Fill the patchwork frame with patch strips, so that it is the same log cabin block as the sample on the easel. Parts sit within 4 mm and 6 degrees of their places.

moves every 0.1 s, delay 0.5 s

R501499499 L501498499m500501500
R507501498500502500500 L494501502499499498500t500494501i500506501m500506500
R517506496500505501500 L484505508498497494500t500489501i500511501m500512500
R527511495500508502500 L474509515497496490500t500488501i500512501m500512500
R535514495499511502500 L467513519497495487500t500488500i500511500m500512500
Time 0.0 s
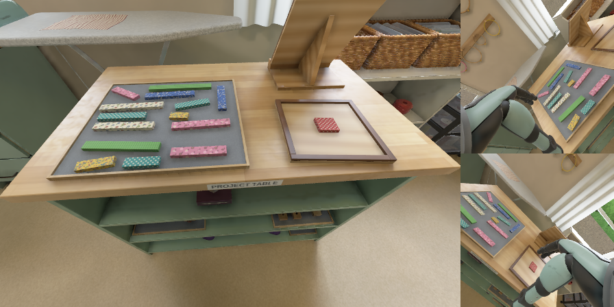C550 R532499273500600500500500600081t513490603i518589604m503590605e600487247 L435495281500600500500500400080t513510603i518411604m503410605e385499230

R539516494499513502500 L462514521496494486500t500489500i500511500m500512500
R540516493499513501500 L461514522496494485500t500488500i500511500m500512500
R540516493499512501500 L462515522496494485500t500488500i500511500m500511500
R540516493499512502500 L461515522496493486500t500494500i500502500m500501500
R540516493499513502500 L461515522496493486500t501483497i500510498m500505499
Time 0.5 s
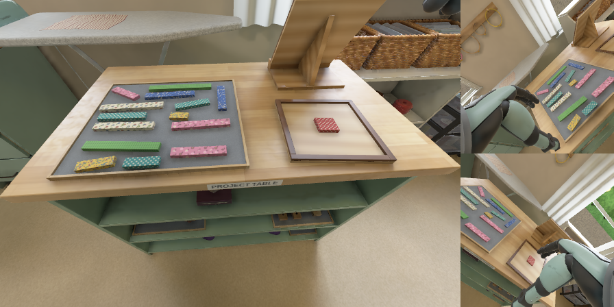C550 R541503272498600500510500600081t513490603i518589604m503590605e606490245 L426499287512599496504496400065t513500605i518422606m503422605e382503229

R540516494498513501500 L462516522496494486500t500499500i500503500m500503500
R538516494498512501500 L464515521497494486500t500494499i500507499m500505499
R535515494499511501500 L466514520497494487500t501486496i500512497m500508498
R531512494500510501500 L471512517497495489500t500503500i500498500m500500501
R526510496499508501500 L477509514497495491500i500495501m500498501
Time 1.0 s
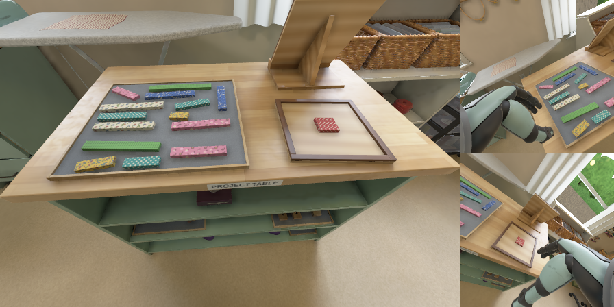C550 R561512269494600500531502595081t513490603i518589604m503590605e622500232 L408507298538592491512485402037t513485605i518436606m504436605e377511225

R519507497499506500500 L483506510498496494500t499511502
R513504497500504500500 L490504506499498496500
R507501498500503500500 L495502502500499498500
L499499500
hold
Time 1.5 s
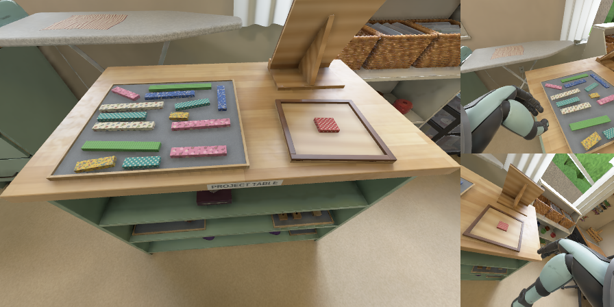C550 R582521266490600500552505585081t513490603i518589604m503590605e631512217 L387516311563577489517473405019t513474603i518444604m504441605e378513229

L501498499500500500500
hold
hold
hold
R501498498 L501497499
R501497498 L501496498
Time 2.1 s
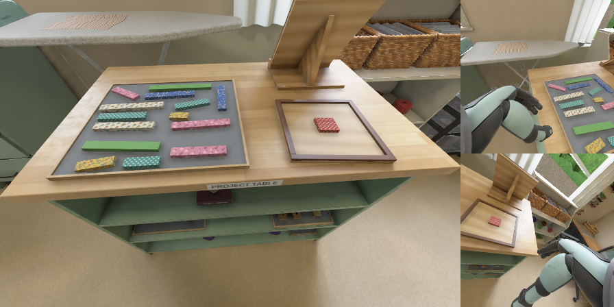C550 R586523266490599499557506582081t513490603i518589604m503590605e633516212 L383518313567573490519470406032t513483604i518439605m503438605e379513233

R501497498
hold
L501498499
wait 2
B504499494
B511497483
B519494470
B527491458
B534489447
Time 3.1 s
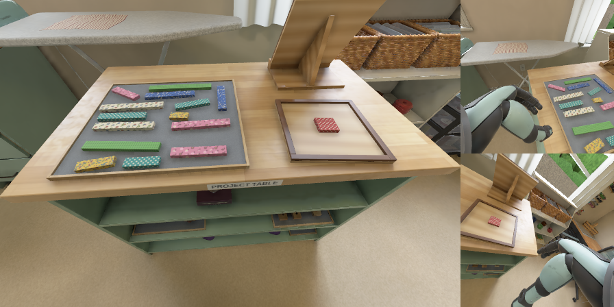C550 R587523265490599499557506582081t513490603i518589604m503590605e633516212 L383517313567573490519470406032t513483604i518439605m503438605e379513233

B540487438
B544486432
B546485428
B546484427
L502497497 B546484427
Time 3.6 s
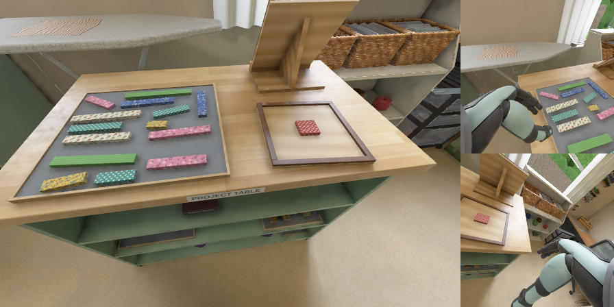C550 R587523266490599499557506582081t513490603i518589604m503590605e633516213 L383518314567573490519470406032t513483604i518439605m503438605e380513235

B545485430
B541486436
B536488445
B529491455
B522493465
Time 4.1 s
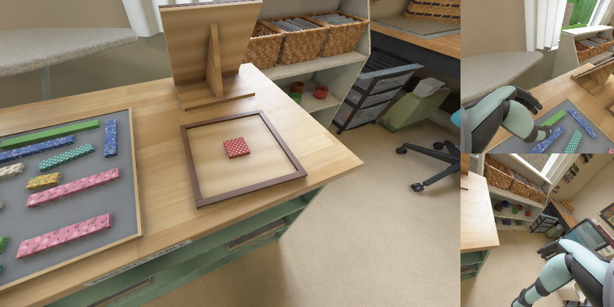C550 R587523265490599499557506582081t513490603i518589604m503590605e633516212 L383518313567573490519470406032t513483604i518439605m503438605e380513233

B514496478
B506498491
hold
hold
hold
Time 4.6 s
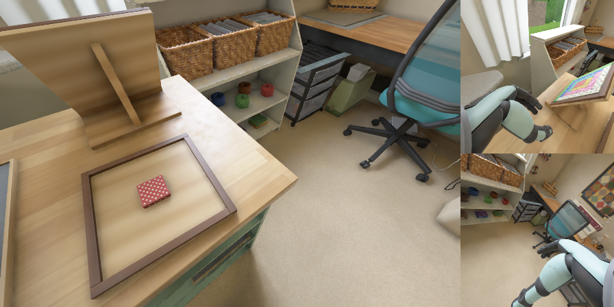C551 R587523265490599499557507582081t513490603i518589604m503590605e632515211 L383517313567573490519470406032t513483604i518438605m504438605e378513232

hold
hold
hold
hold
hold
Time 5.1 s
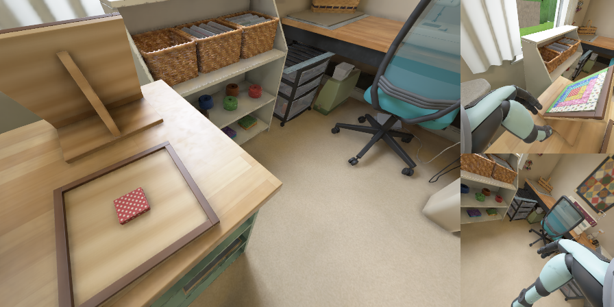C550 R587523265490599500557506582081t513490603i518589604m503590605e633516212 L383517313567573490519471406032t513483604i518438605m504438605e379513233

B495499508
B487498522
B478496536
B471494549
B465493559
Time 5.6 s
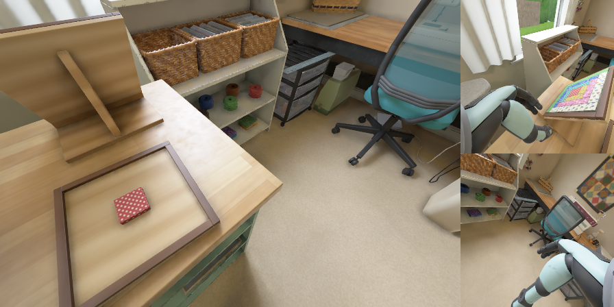C550 R587523265490599499557506582081t513490603i518589604m503590605e633516212 L383517313567573490519470406032t513483604i518438605m504438605e379513233

B461492566
B459491570
B459491570
B461491565
B465493558
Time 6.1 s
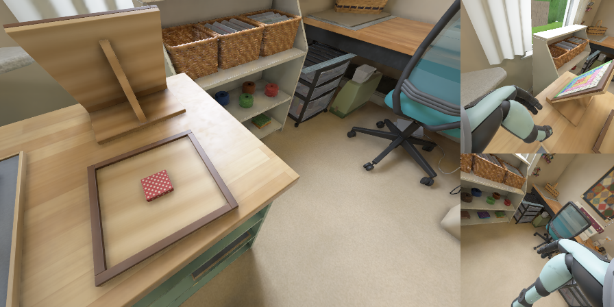C550 R587523265490599499557506582081t513490603i518589604m503590605e633516211 L383517312567573490519470406032t513483604i518438605m504438605e379513232

B472495548
B480496534
B488498519
hold
hold
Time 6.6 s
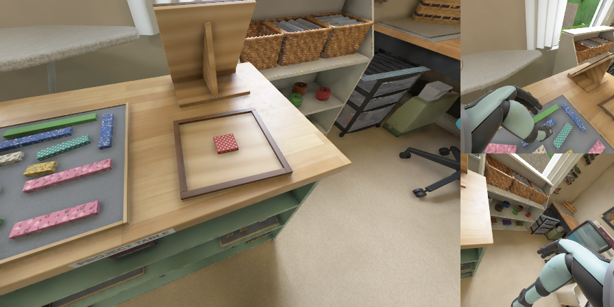C550 R587523265490599499557506582081t513490603i518589604m503590605e632516213 L383517313567573490519470406032t513483604i518438605m504438605e378513228

hold
hold
hold
hold
hold
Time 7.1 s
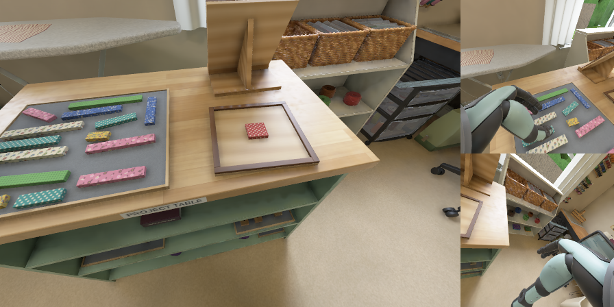C550 R587523266490599499557506582081t513490603i518589604m503590605e633516213 L383518314567573490519470406032t513483604i518438605m504438605e379513234

hold
L506505506501500504500
L512512514501501507500
L517519523502502511500
L521524529502501514500
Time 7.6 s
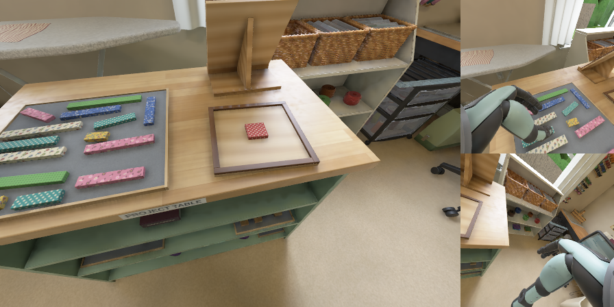C550 R587523265490599500557506582081t513490603i518589604m503590605e633516212 L383517313567573490519471406032t513483604i518438605m504438605e379513233

L524528532503501515500
L525530532503502516500
L524530532503502517500
L524531533504502516500
L525531533504501516500
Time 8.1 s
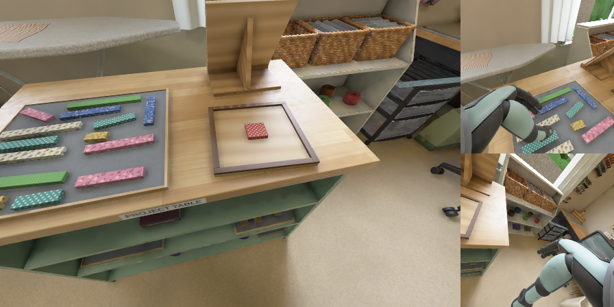C550 R587523265490599499557506582081t513490603i518589604m503590605e633516212 L386522318562578490520473406032t513483604i518438605m504438605e380514236

L525531532504501516500
L522529530504502515500e519505526
L519527526504502514500
L516522520504501511500
L512519514503500509500
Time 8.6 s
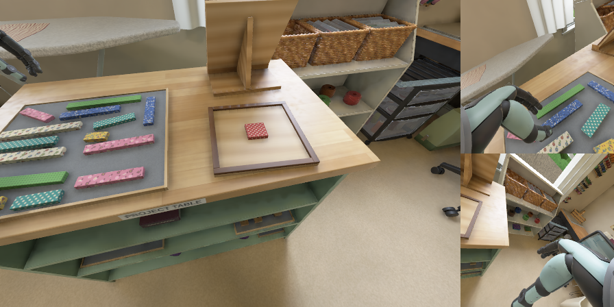C550 R587523265490599499557506582081t513490603i518589604m503590605e633516212 L400541338533594493523485404032t513483604i518438605m504438605e385516247

L507513509502500506500
L504508504501501504500
L502503501
L501500500
L500499499
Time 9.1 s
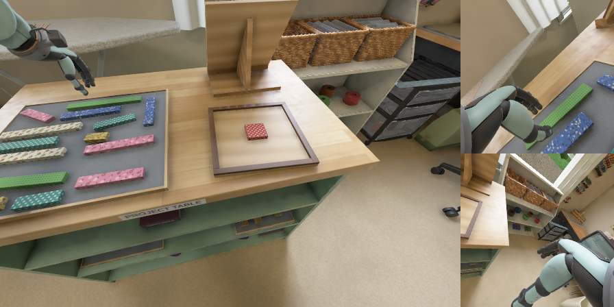C550 R587523265490599499557506582081t513490603i518589604m503590605e633516212 L410557354507600498522497403032t513483604i518438605m504438605e394519259

hold
hold
hold
hold
hold
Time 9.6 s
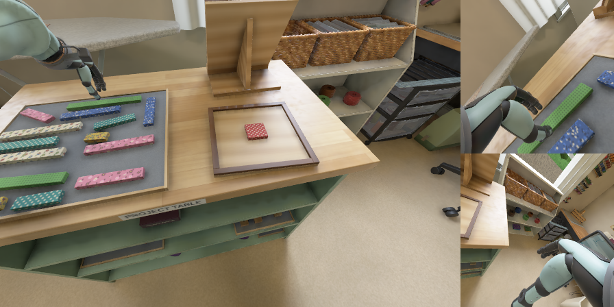C550 R587523265490599499557506582081t513490603i518589604m503590605e633516212 L412562357500600500522500402032t513483604i518438605m504438605e396521262

L499498498
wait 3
L500500499
L500502499
L500504498
L500504498
L500504498
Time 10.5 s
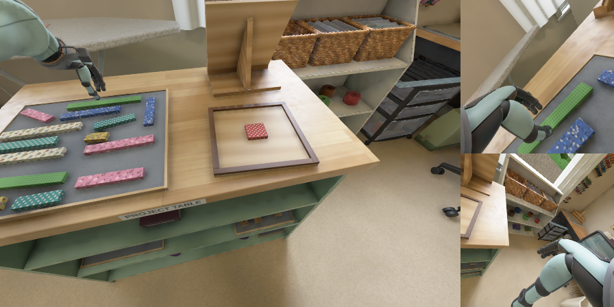C550 R587523265490599499557506582081t513490603i518589604m503590605e633516212 L412562357500600500522500402032t513483604i518438605m504438605e396521262

L500504498501500500500
L500504498
L500504499
L500504499
L500503499
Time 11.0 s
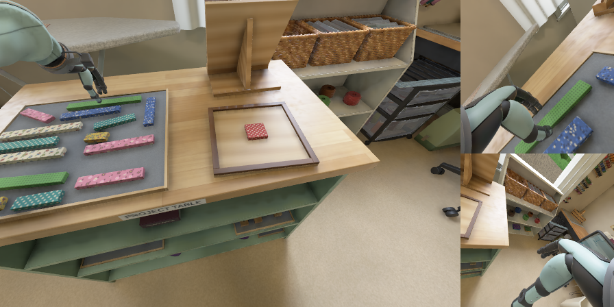C550 R587523265490599499557506582081t513490603i518589604m503590605e633516212 L412564357500600500522500402032t513483604i518438605m504438605e396522262

L500501499
L500501499
L500502498
L500502498
L500502499
